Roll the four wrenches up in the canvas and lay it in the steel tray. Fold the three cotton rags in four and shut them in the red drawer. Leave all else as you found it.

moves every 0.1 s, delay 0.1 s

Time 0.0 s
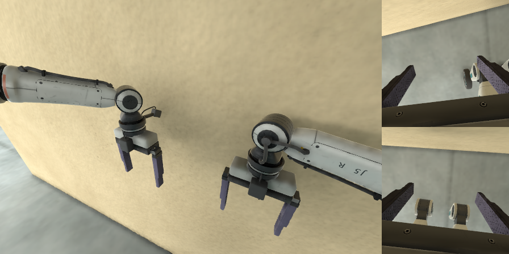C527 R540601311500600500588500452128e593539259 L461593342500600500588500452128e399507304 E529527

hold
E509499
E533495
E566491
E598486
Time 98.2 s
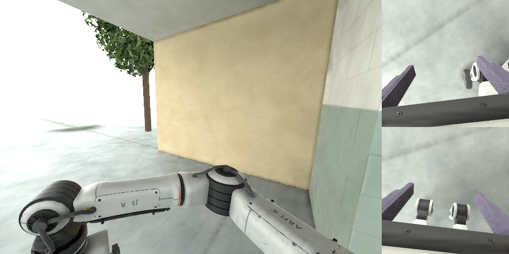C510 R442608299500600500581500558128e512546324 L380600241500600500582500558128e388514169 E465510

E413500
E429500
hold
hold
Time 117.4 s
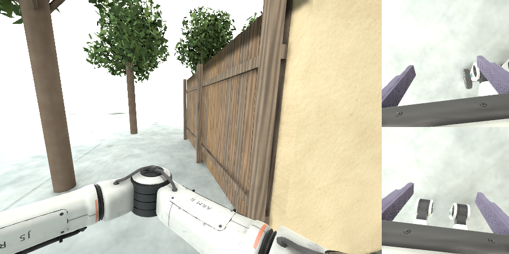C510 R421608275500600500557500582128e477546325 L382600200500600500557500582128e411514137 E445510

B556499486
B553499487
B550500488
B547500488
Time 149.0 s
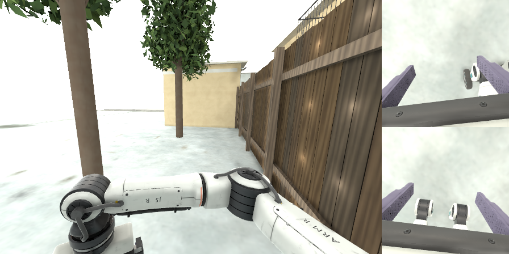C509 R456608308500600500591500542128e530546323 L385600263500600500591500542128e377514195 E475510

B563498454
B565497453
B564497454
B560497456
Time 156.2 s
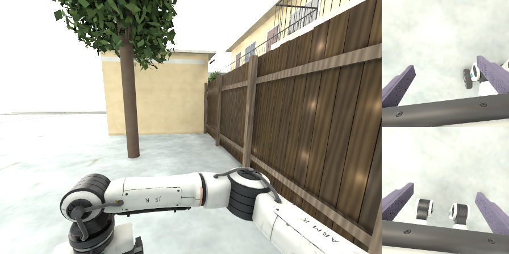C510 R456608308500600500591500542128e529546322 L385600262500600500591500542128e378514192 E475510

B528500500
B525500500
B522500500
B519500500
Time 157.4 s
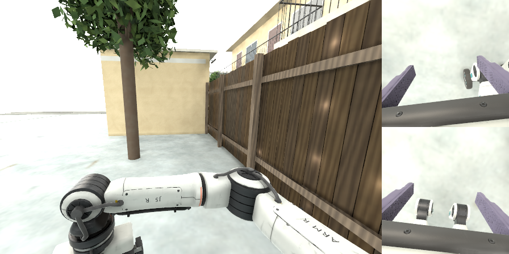C510 R456608308500600500591500542128e530546320 L384600262500600500591500542128e379514190 E475510

B512500502
B516500503
B519500503
B523500503
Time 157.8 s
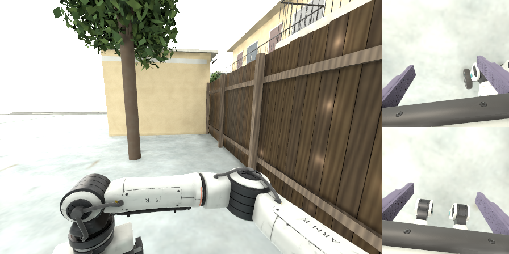C510 R456608308500600500591500543128e530546320 L384600262500600500591500542128e379514190 E475510

B526500504
B530500505
B533500505
B536500505
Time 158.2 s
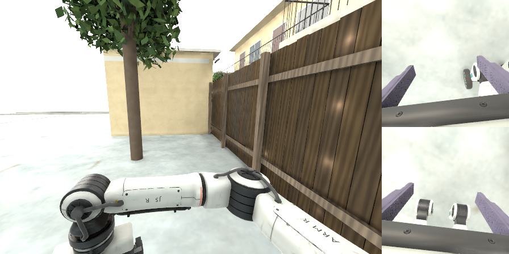C510 R456608308500600500591500542128e529546322 L385600262500600500591500542128e378514192 E475510

B539500506
B542500506
B545501507
B547501507
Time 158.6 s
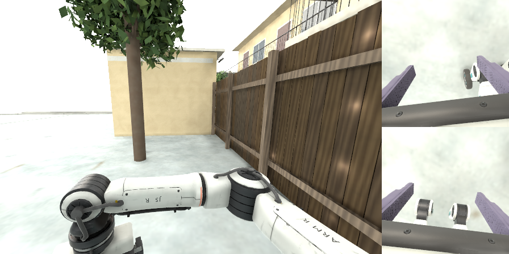C510 R456608308500600500591500542128e528546323 L385600262500600500591500542128e378514192 E475510

B550500508
B553500508
B556500509
B558501509
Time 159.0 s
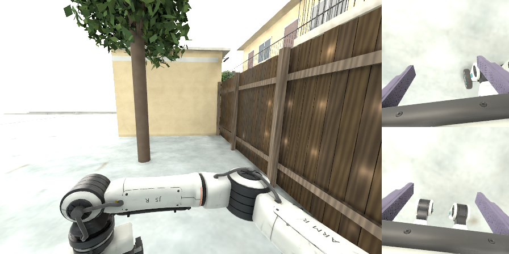C510 R456608308500600500591500542128e528546323 L384600262500600500591500542128e378514192 E475510

B560501509
B562501509
B565500510
B567500510
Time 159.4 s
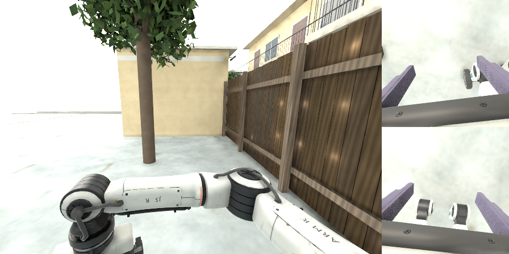C510 R456608308500600500591500542128e528546324 L385600262500600500591500542128e378514193 E475510

B568501510
B569501511
B570501511
B572501511
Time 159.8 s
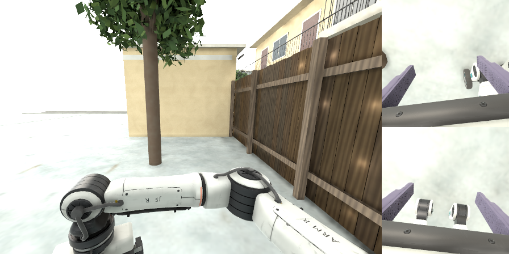C510 R456608308500600500591500542128e528546324 L385600262500600500591500542128e377514193 E475510

B573501511
B574500511
B575500511
B575501512
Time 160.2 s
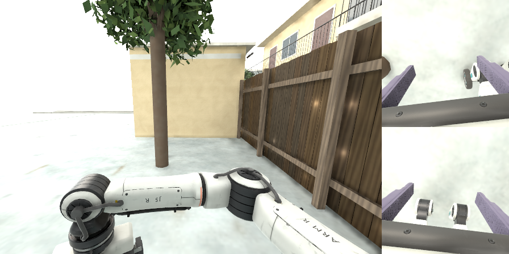C510 R456608308500600500591500542128e528546324 L385600262500600500591500542128e377514193 E475510

B575501512
B575501512
B576501511
B576501511
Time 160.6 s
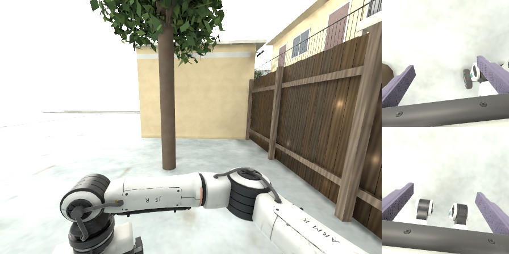C510 R456608308500600500591500542128e528546324 L384600262500600500591500542128e377514193 E475510

B575501512
B574501512
B574501511
B573500511
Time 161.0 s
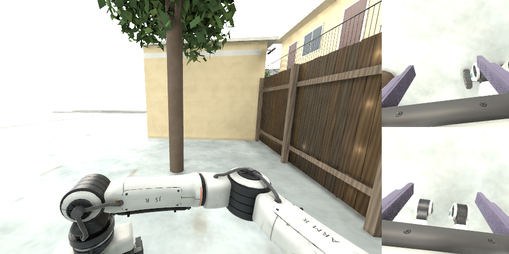C510 R456608308500600500591500542128e528546324 L385600262500600500591500542128e377514193 E475510

B572500511
B571501511
B570501511
B568501510
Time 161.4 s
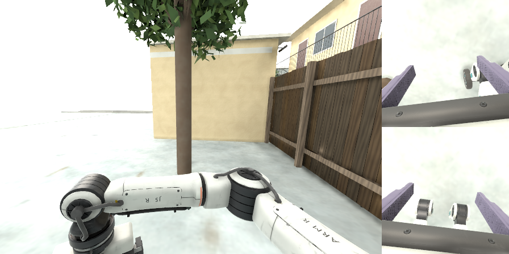C510 R456608308500600500591500542128e528546324 L385600262500600500591500542128e377514193 E475510

B567500510
B565500510
B563501510
B560501509
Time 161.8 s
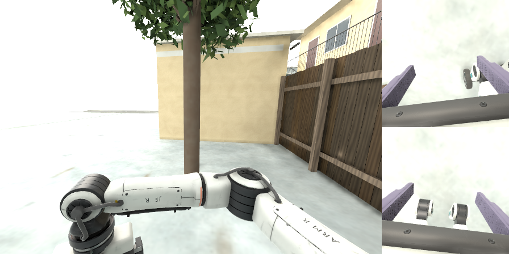C510 R456608308500600500591500542128e528546323 L385600262500600500591500542128e378514192 E475510

B558500509
B556500509
B554501508
B551501507
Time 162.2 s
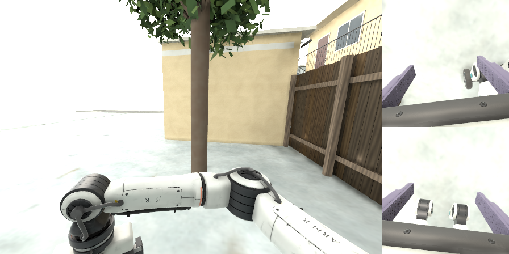C510 R456608308500600500591500542128e530546320 L384600262500600500591500542128e379514190 E475510

B548500507
B545500507
B542500507
L500500500 B540500506
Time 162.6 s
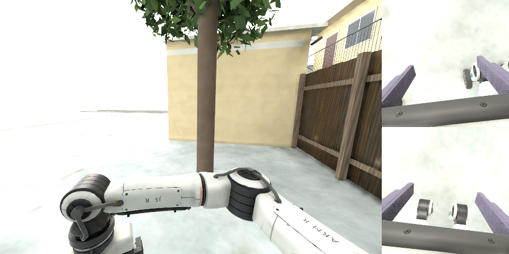C510 R456608308500600500591500542128e529546322 L385600262500600500591500542128e378514191 E475510

B537500506
B533500505
B529500504
B526500504
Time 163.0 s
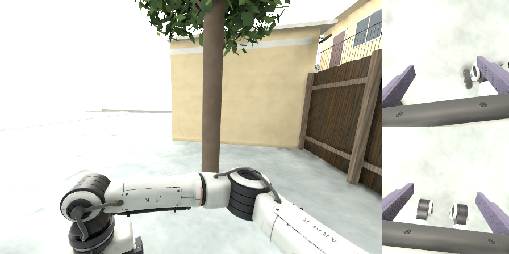C510 R456608308500600500591500542128e529546321 L385600262500600500591500542128e379514191 E475510

B523500504
B520500503
B516500502
B513500502
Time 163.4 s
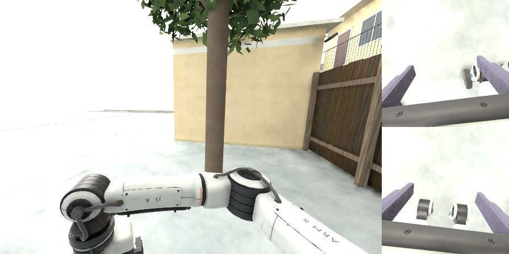C510 R456608308500600500591500542128e530546321 L385600262500600500591500542128e379514190 E475510

B509500502
B505501501
B502500500
B502500500
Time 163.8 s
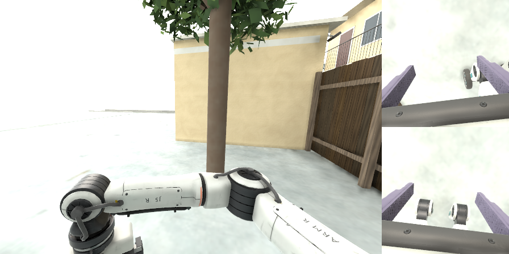C510 R456608308500600500591500542128e530546320 L385600262500600500591500542128e379514190 E475510

B505500500
B509500500
B512500500
B516500500
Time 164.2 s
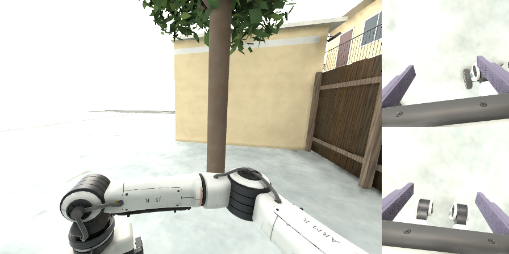C510 R456608308500600500591500543128e530546321 L385600262500600500591500542128e379514191 E475510

B519500500
B522500500
B525500500
B528500500
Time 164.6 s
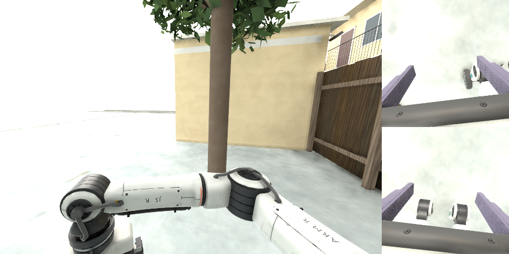C510 R456608308500600500591500542128e529546322 L385600263500600500591500542128e378514191 E475510

B532500500
B535500500
B537500500
B540500500
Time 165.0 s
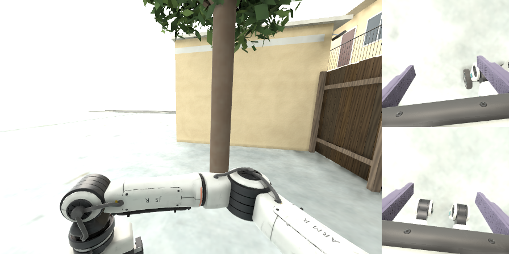C510 R456608308500600500591500542128e529546322 L385600262500600500591500542128e378514192 E475510

B543500500
B546500500
B549500500
B552500500
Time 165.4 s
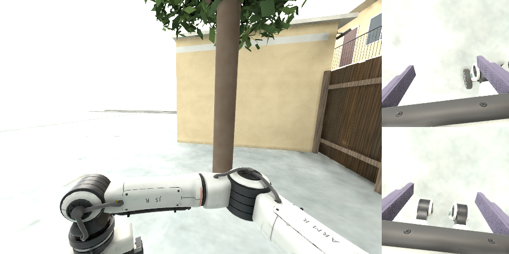C510 R456608308500600500591500542128e530546320 L385600262500600500591500542128e379514190 E475510

B554500500
B556500501
B558500501
B560500500
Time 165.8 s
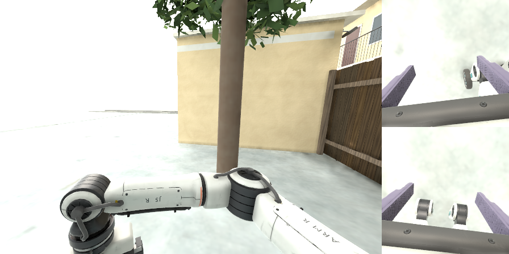C510 R456608308500600500591500542128e530546320 L385600263500600500591500542128e379514190 E475510

B562500500
B564500500
B566500500
B568500500
